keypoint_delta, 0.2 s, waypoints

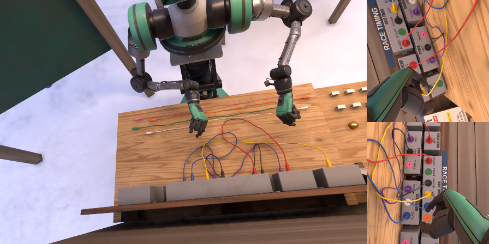R -104 862 276, -43 55 -72, 72 -27 -64, 14, tips 15 27 125, 15 67 125, 6 43 74, -10 40 66, -21 39 59. L 345 864 309, 71 53 -47, 61 -12 78, 13, tips 15 -27 124, 15 -67 125, 6 -43 74, -10 -41 66, -21 -39 60. Base. Camera 1021, -17 92 36, 98 18 0

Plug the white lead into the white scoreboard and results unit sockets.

R466509497474499527462505525t500500500i500499500m500500500r500500500l501501499 L513509507508503525520501527t500500500i500500500m499500499r500500499l500500499 B500500500
